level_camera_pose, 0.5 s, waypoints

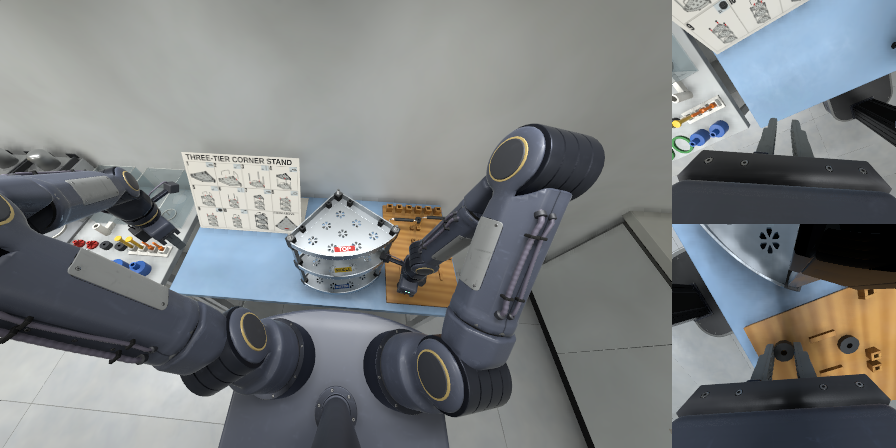R 221 740 241, 0 100 1, 35 -1 94, 27. L -446 554 303, 0 100 0, 82 0 -57, 20. Base. Camera 785, 0 84 55, 100 0 0
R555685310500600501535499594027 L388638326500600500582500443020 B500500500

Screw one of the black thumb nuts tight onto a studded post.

R555636310500600500535500594000
